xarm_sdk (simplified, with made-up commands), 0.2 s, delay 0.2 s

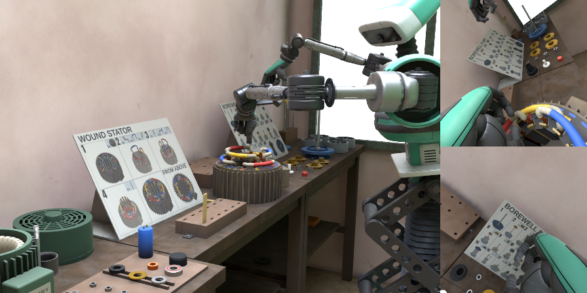R 501 -474 1064, -12 3 -99, 96 -26 -12, 12, tips 18 28 107, 17 67 107, 7 43 74, -10 40 65, -22 39 59. L 542 -89 923, 4 -13 -99, -14 98 -13, 8, tips 17 -31 107, 18 -63 108, 6 -43 74, -10 -40 65, -21 -39 58. Base. Camera 260 1711 1250, 21 -96 -18, -98 -21 1
right.set_servo_cartesian([501.2, -473.8, 1064.1, -172.8, 0.0, 74.7])
right.set_gripper_position(105)
right.move_thumb(17.6, 28.1, 106.6)
right.move_index(17.3, 66.7, 107.3)
right.move_middle(6.6, 43.1, 73.7)
right.move_ring(-9.6, 40.2, 65.5)
right.move_little(-21.5, 39.2, 59.2)
left.set_servo_cartesian([542.0, -89.4, 923.5, -172.2, 1.1, -171.7])
left.set_gripper_position(68)
left.move_thumb(17.3, -30.6, 106.7)
left.move_index(18.3, -63.1, 108.3)
left.move_middle(5.9, -43.4, 73.7)
left.move_ring(-9.8, -39.8, 64.8)
left.move_little(-21.4, -39.5, 58.4)
base.move(0.0, 0.0, 0.0)

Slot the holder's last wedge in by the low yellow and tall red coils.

right.set_servo_cartesian([501.1, -473.3, 1064.4, -172.9, 0.1, 74.7])
right.set_gripper_position(107)
right.move_thumb(17.1, 27.7, 106.7)
right.move_index(17.2, 66.6, 107.3)
right.move_middle(6.6, 43.2, 73.6)
right.move_ring(-9.6, 40.2, 65.3)
right.move_little(-21.3, 39.2, 58.9)
left.set_servo_cartesian([553.1, 14.3, 925.1, -172.2, 0.8, -156.8])
left.set_gripper_position(71)
left.move_thumb(17.3, -29.9, 106.7)
left.move_index(18.3, -63.0, 108.2)
left.move_middle(5.9, -43.5, 74.0)
left.move_ring(-9.7, -40.1, 65.1)
left.move_little(-21.1, -39.3, 58.4)
